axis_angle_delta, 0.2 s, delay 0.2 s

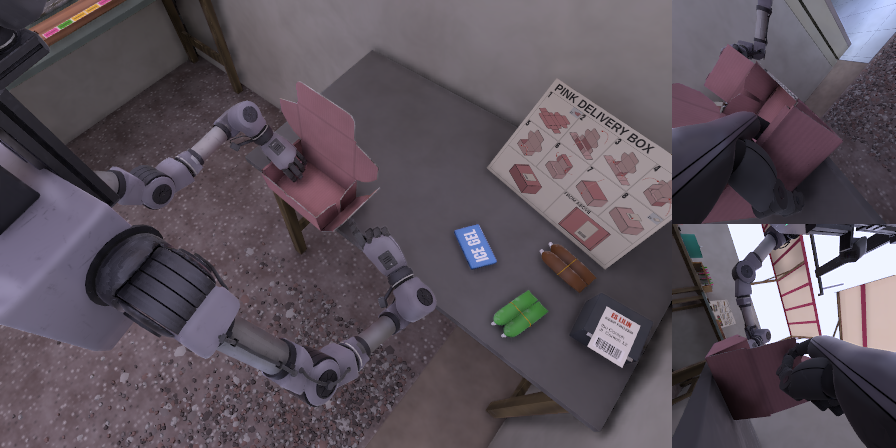R 440 -331 889, 70 58 -41, -9 64 76, 0, tips 32 78 94, 26 110 122, 5 40 64, -11 37 58, -27 36 54. L 542 8 820, 24 -4 -97, 28 96 3, 54, tips 15 -12 124, 24 -81 125, 5 -80 125, -13 -75 122, -34 -76 110. Base. Camera 27 -536 1810, 38 28 -88, 50 -86 -6

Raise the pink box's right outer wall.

right position: 1.4 5.7 2.0; rotation: 0.15 0.95 0.26 14.6; thumb: 0.0 0.0 0.0; index: 0.0 0.0 -0.1; middle: 0.0 0.1 0.0; ring: 0.0 0.0 0.0; little: 0.0 0.0 0.0
left position: -0.2 0.3 -1.3; rotation: 0.95 -0.25 0.19 2.1; gripper: 5.3; thumb: 0.0 -0.1 0.0; index: 0.0 0.1 0.1; middle: 0.0 0.0 0.0; ring: 0.0 -0.1 0.0; little: 0.0 0.0 0.0
base: 0.0 0.0 0.0
